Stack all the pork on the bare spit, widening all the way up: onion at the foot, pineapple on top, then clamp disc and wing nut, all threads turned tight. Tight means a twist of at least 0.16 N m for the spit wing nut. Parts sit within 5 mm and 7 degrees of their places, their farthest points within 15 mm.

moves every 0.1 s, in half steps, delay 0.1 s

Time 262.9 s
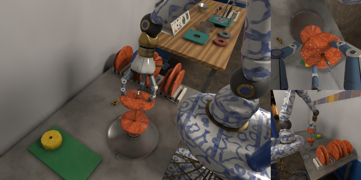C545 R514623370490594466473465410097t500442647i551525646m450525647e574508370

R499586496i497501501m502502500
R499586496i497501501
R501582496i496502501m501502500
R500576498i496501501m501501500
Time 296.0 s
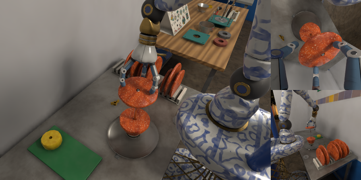C545 R514609370490594469473467409105t500439647i552530647m448530647e583505366

R502512502
R501514504
R501518504
R502522502
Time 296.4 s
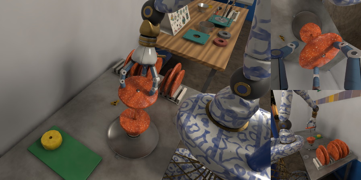C545 R514611370490594468473467409106t500439647i552532647m448532646e582505367

R502520502i500497500m500497500
R502518502i500495500m500496500
R500512502m500495500
Ri500494501m500494501
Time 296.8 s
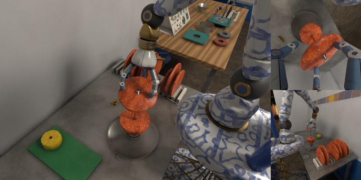C545 R514614370490594468473466410107t500439647i552534646m447534646e581506369

Ri500493501
Rm500494501
Ri500493500m500494500
Ri500493500m500494500
